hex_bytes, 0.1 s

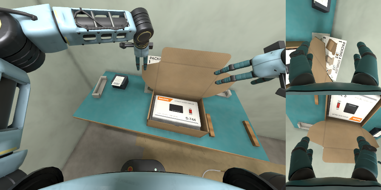R 346 233 269, 0 87 50, -100 0 0, 112, tips 19 -66 131, 19 66 131, -19 65 131, -19 -66 131. L -5 273 484, 0 79 61, -1 -61 79, 112, tips 18 66 131, 19 -66 131, -19 -66 131, -19 66 131. Base. Head 0 51. Camera 644, 0 78 62, 100 0 0

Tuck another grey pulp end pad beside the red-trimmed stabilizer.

80080080080080080000080080080080080080080080080080080080080080080080080080000080080080080080080080080080080080080088D81682C800800
